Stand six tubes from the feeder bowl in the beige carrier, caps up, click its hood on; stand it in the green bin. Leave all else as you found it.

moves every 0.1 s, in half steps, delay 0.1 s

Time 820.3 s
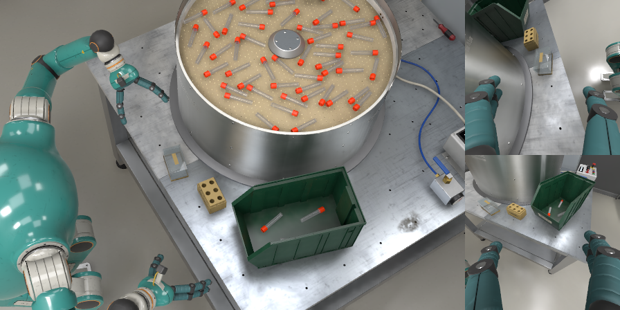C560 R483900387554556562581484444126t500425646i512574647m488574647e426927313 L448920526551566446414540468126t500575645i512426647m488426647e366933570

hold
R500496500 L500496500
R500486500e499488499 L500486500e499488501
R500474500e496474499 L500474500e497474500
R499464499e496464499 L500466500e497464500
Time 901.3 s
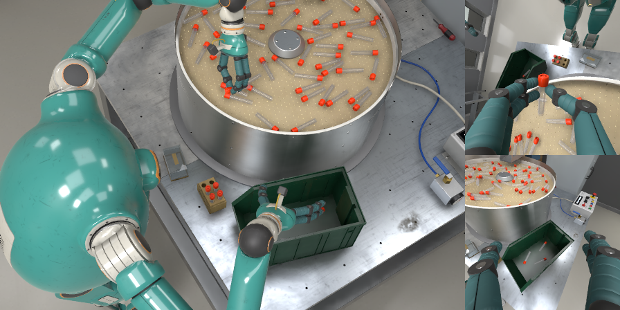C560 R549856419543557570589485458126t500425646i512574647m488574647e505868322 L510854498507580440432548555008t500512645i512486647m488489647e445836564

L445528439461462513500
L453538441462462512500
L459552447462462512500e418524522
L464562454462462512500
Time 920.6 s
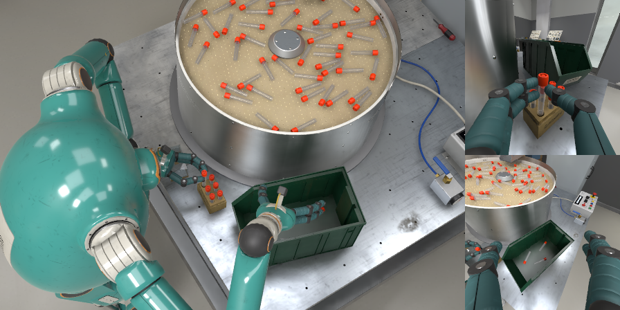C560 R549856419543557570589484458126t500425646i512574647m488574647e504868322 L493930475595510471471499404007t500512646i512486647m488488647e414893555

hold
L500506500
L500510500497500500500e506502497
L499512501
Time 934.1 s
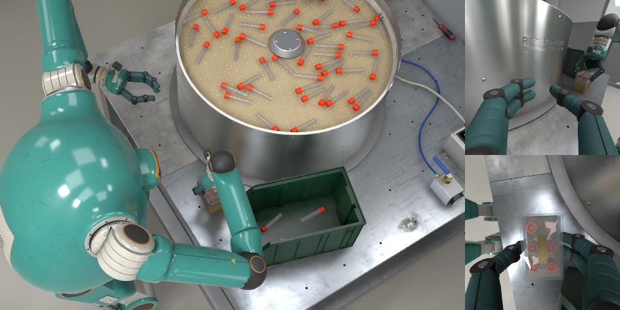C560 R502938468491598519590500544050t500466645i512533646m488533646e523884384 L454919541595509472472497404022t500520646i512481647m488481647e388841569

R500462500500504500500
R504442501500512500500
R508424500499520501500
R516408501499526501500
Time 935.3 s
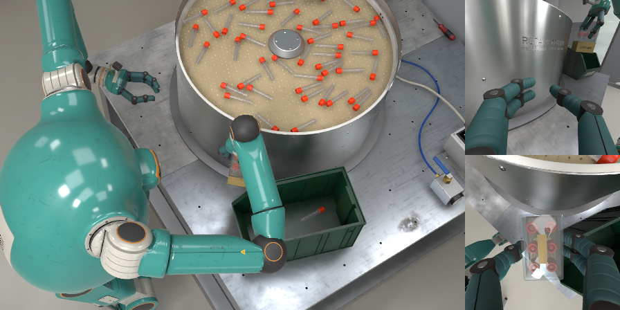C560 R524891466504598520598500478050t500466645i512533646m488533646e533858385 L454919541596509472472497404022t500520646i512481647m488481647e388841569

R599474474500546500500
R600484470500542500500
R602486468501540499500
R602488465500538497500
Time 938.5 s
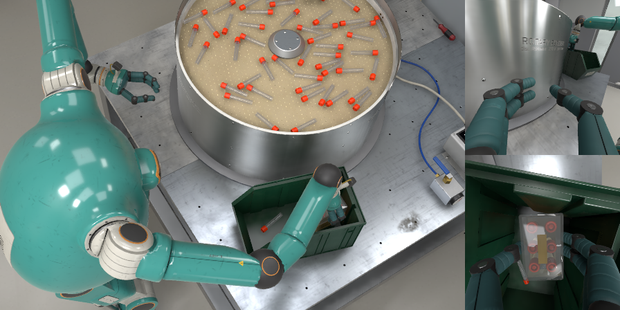C560 R585926445518598510546500411050t500466645i512533646m488533646e531867379 L454919541595509472472497404022t500520646i512481647m488481647e388841569

R500526500
R499518499
R497508500
R500502500
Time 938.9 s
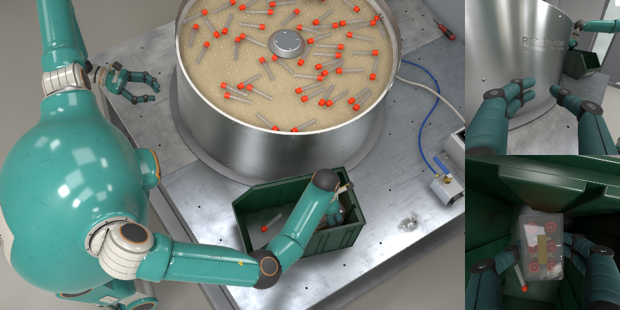C560 R585931445518598510545500411050t500466645i512533646m488533646e530869379 L454919541595509472472497404022t500520646i512481647m488481647e388841569

hold
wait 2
R500502500
R501506501
R500510500
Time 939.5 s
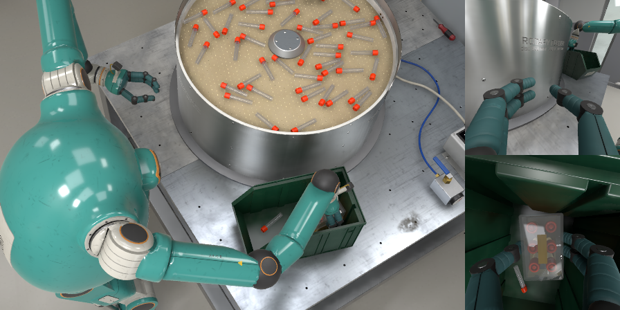C560 R585932445518598510546500411050t500466645i512533646m488533646e530869380 L454919541595509472472497404022t500520646i512481647m488481647e388841569

R500510500
R500510500
R500510500
R500508500
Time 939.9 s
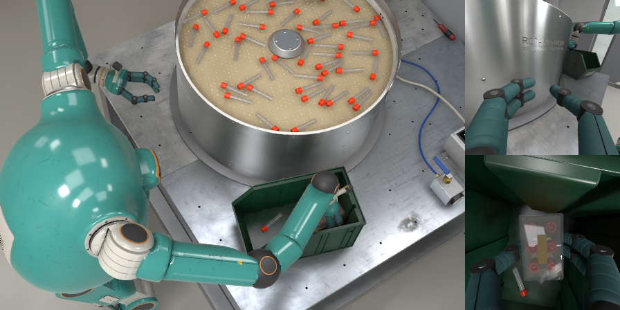C560 R585934445518598510546500411050t500466645i512533646m488533646e529870380 L454919541595509472472497404022t500520646i512481647m488481647e388841569

R500506500
R500506500
R499506499
R500506500
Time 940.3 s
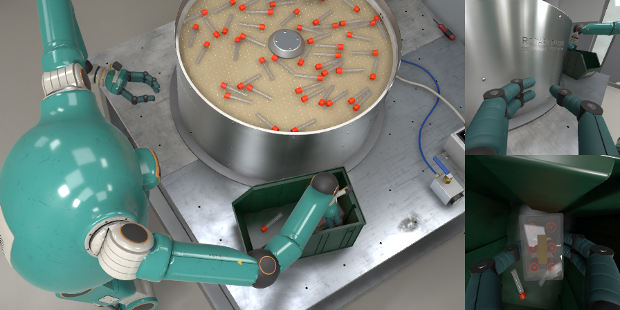C560 R585936445518598510546500411050t500466645i512533646m488533646e529871380 L454919541595509472472497404022t500520646i512481647m488481647e388841569

R500506500
R499506501
R499508499
R499510499
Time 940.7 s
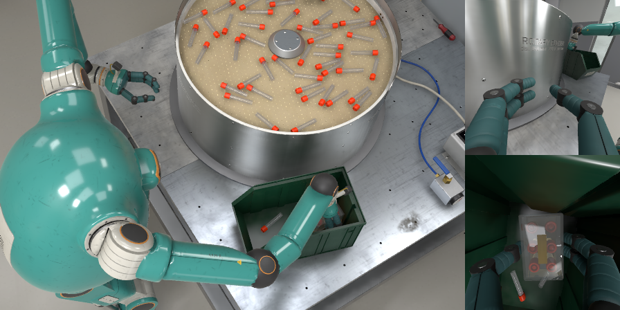C560 R585937445519598510546500411050t500466645i512533646m488533646e529871381 L454919541596509472472497404022t500520646i512481647m488481647e388841569

R500498500
hold
hold
hold
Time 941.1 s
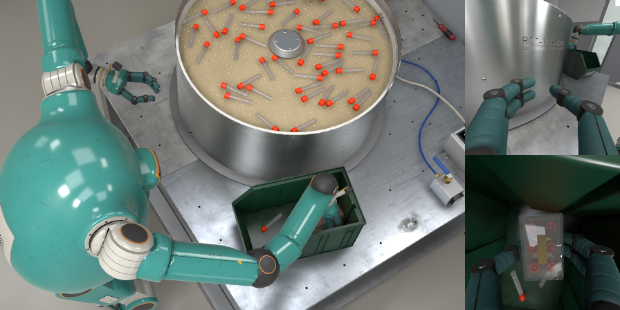C560 R585937445519598509546500411050t500466645i512533646m488533646e529871381 L454919541595509472472497404022t500520646i512481647m488481647e388841569

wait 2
R499500499t500517496i500486497m500486497
Rt500503500i500498500m500498500
Rt500499500i500501500m500501500
Rt500498500i500503500m500503500
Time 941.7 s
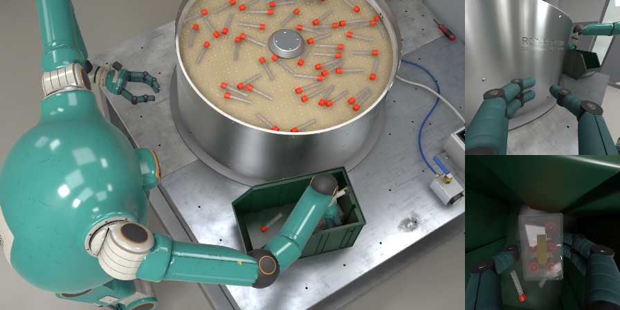C560 R585937445519598510546500411052t500465645i512534646m488534646e529871380 L454919541595509472472497404022t500520646i512481647m488481647e388841569

Rt500497500i500504500m500504500
Rt500496500i500505500m500505500
Rt500495500
Rt500497500m500503500
hold
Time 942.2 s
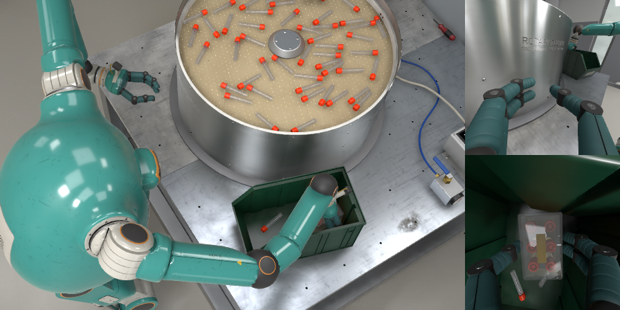C560 R585937445519598510546500411063t500459645i512539646m488539646e529871380 L454919541595509472472497404022t500520646i512481647m488481647e388841569

hold
R500498500
R500490500
R501480501
R501468501
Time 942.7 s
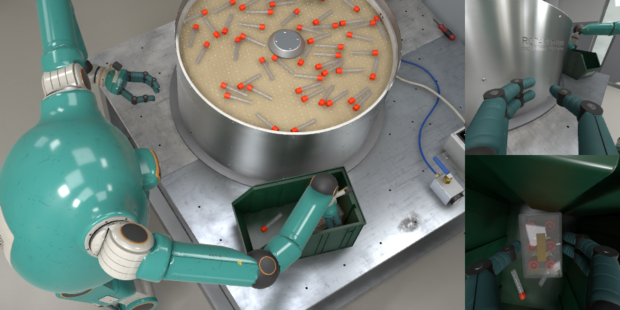C560 R585935445519598510545500411064t500459645i512540646m488540646e529870380 L454919541595509472472497404022t500520646i512481647m488481647e388841569

R500456500
R501442499
R500430500
R500420500499500501500
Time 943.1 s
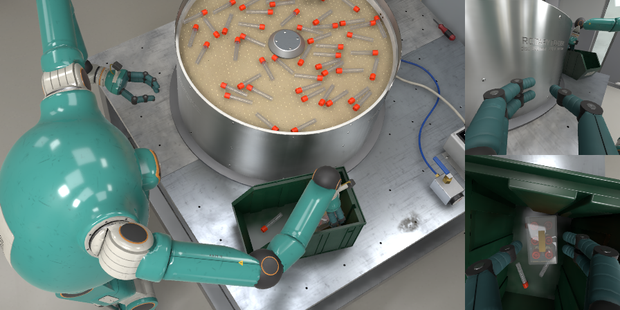C560 R585923445519598510546500411064t500459645i512540646m488540646e531865378 L454919541595509472472497404022t500520646i512481647m488481647e388841569

R500412500
R500410500
R500410500
R500412500
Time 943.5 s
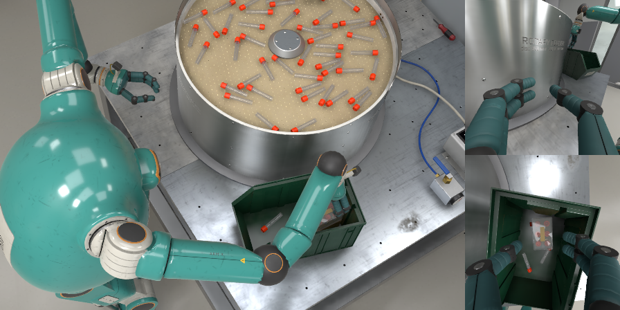C560 R585903445518598510546500411064t500459645i512540646m488540646e533855378 L454919541595509472472497404022t500520646i512481647m488481647e388841569

R500420500
R500440500
R500464500
R501484499
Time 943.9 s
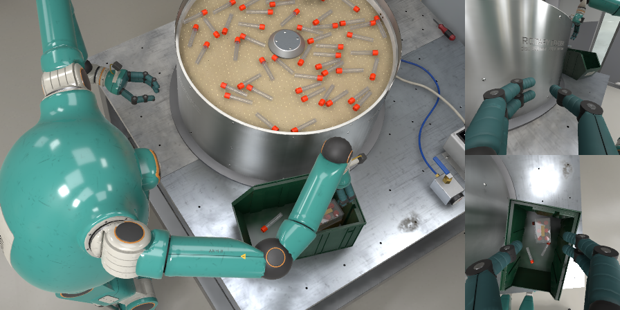C560 R585890445518598510546500411064t500459645i512540646m488540646e534849378 L454919541595509472472497404022t500520646i512481647m488481647e388841569

hold
R500500500
hold
hold
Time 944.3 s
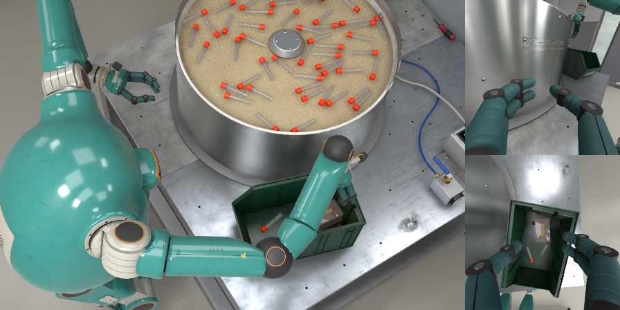C560 R585889445518598510545500411064t500459645i512540646m488540646e534848379 L454919541595509472472497404022t500520646i512481647m488481647e388841569

hold
hold
hold
hold
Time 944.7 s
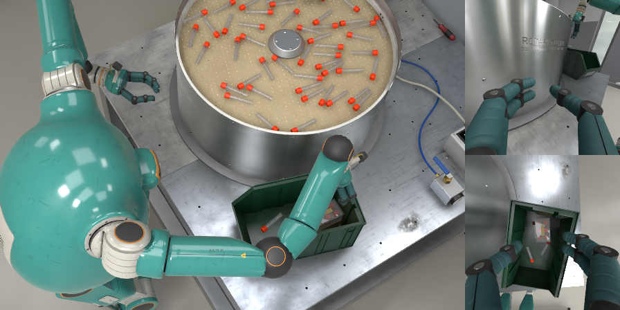C560 R585889445518598510545500411064t500459645i512540646m488540646e534848379 L454919541595509472472497404022t500520646i512481647m488481647e388841569

done
